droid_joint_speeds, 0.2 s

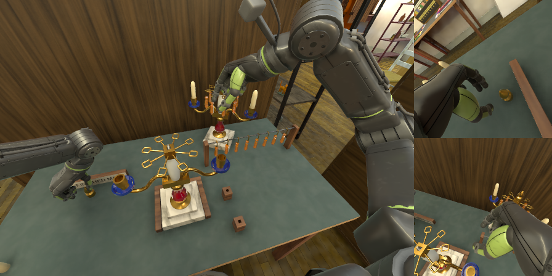R joints 84 52 -43 118 83 -89 73, 442 -143 371, 0 50 -87, 100 0 0, 20, tips 15 22 125, 15 71 126, 7 44 74, -10 40 66, -22 39 60. L joints 100 39 -121 91 79 -98 151, 487 325 73, 0 0 -100, 17 -99 0, 34, tips 15 -22 124, 23 -71 125, 6 -72 126, -10 -40 66, -22 -39 59. Torso joints 346. Base. Head -15 42. Camera 103 -22 571, 72 -19 -67, -26 -97 0

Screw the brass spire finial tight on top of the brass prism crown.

[0.00, 0.00, 0.00, 0.00, 0.00, 0.00, 0.00, 0.79, 0.000, 0.000, 0.000, 0.000, 0.000, 0.000, 0.000, 0.000, 0.000, 0.000, 0.000, 0.000, 0.000, 0.000, 0.000, -0.11, -0.11, 0.01, -0.31, -0.04, 0.09, -0.15, 0.65, 0.000, 0.000, 0.000, 0.000, 0.000, 0.000, 0.000, 0.000, 0.000, 0.000, 0.000, 0.000, 0.000, 0.000, 0.000, 0.000, 0.000, 0.000, 0.00, 0.00, 0.00]
